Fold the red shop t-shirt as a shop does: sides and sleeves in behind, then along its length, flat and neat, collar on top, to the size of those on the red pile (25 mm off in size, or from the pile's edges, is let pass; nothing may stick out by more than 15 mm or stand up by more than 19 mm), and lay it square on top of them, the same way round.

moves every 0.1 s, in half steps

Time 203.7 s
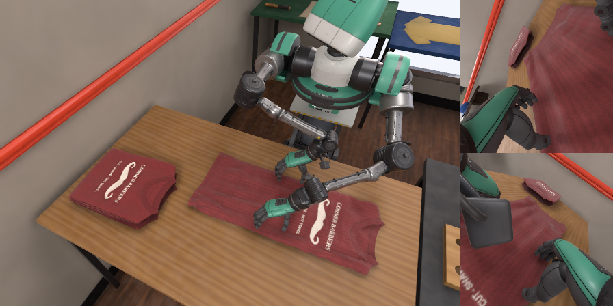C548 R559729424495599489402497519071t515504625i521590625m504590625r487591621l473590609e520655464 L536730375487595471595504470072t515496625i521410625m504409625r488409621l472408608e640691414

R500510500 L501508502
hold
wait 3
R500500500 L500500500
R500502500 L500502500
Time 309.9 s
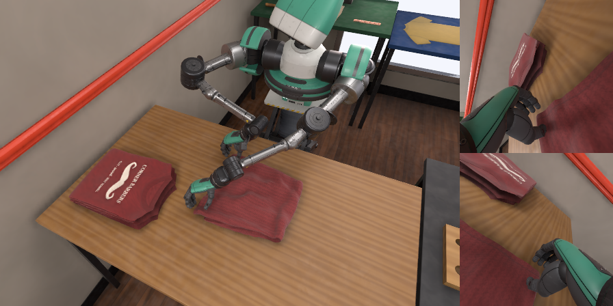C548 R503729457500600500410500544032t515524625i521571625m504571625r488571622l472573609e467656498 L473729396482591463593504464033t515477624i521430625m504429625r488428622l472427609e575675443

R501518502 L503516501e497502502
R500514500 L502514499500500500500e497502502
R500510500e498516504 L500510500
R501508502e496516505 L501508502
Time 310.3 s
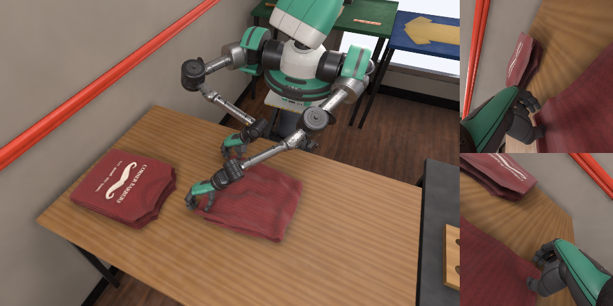C548 R503732457500600500410500544033t515523625i521571625m504571625r488571622l472573609e467659498 L473733396482591463593503463033t515477624i521430625m504429625r488428622l472427609e574675444

Re498506501
hold
hold
R500500500 Lt501500500
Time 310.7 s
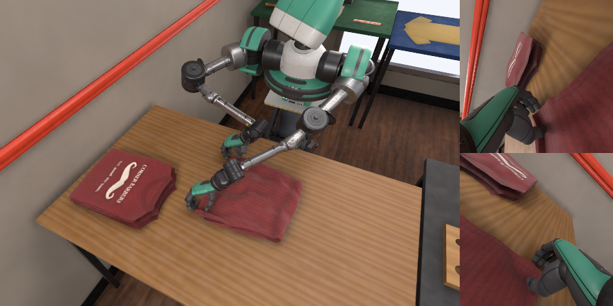C548 R503733457500600500410500544033t515523625i521571625m504571625r488571622l472573609e467660498 L473733396482591463593503463033t514477624i521430625m504429625r488428622l472427609e574676444

L500500500
R500502500 L500502500
R500504500 L500504500
R500506500 L500504500
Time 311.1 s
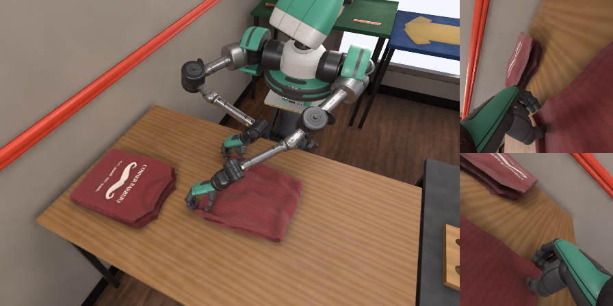C548 R503733457500600500410500544033t515523625i521571625m504571625r488571622l472573609e467660498 L473733396482591463593503463033t515477624i521430625m504429625r488428622l472427610e574676444

R500506500t500499500 L500504500
R500506500 L500504500
L500506500
hold
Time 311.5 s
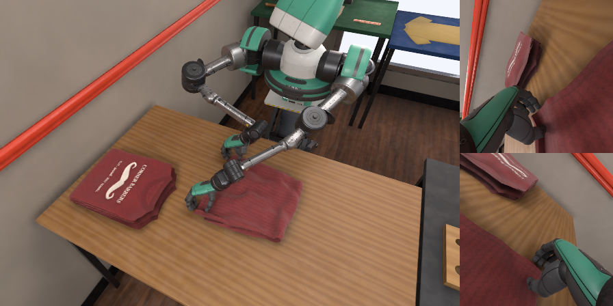C548 R503734457500600499410500544033t515523624i521571625m504571625r488571622l472573609e468660498 L473734397482591462593503463033t514477624i521430625m504429625r488428622l472427609e573676445

R500504500 Lt502499500
Rt500499500
L500506500
R500506500
Lt503499500
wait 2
Rt499500500r500497500l500497500 Lt502498500r500504500l500503500
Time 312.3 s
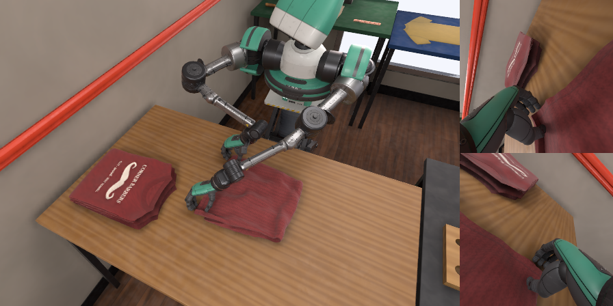C548 R503734457500600499410500544032t515524624i521571625m504571625r488571622l472573609e467660498 L473734397482591462593503463033t514477624i521430625m504429625r488428622l472427610e573676445

Rt501508499i500496500m500498500r500495500l500495500 Lt502492499i500503500m500502500r500506500l500505500
Rt501516496i500492498m500496499 Lt502486497i500507499m500504499
Rt502519495i500490498m500495499r500497500l500497500 L499506498t503483496i500508498m500505498r500503500l501503500
Rt501517495i500491498m500494499r500497500l500497500 Lt503484496i499508498m500505499r500503500l501503500
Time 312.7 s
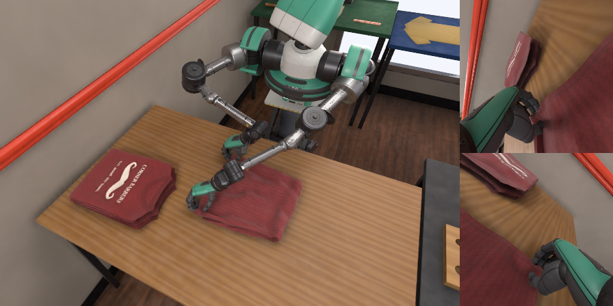C548 R503735457500600499410500544015t516536621i521564624m504567624r488566622l472568609e468661498 L473734396482591462593503463018t514467622i521435624m504433624r488434622l472432610e573676445

R498502501500500500500t500508498i500495499r500497500l500497500 L498504501t502492498i500504499l500503500
R498502501t500501501i500498500r500496500l500496500 L501504502t501499500r500503500l500503500
R500504500t499496502i500500501m500499500r500496500 Lt500503502i500499501r500503500l500503500
Rt499495502i500501501l500497500 L500506500t500505502
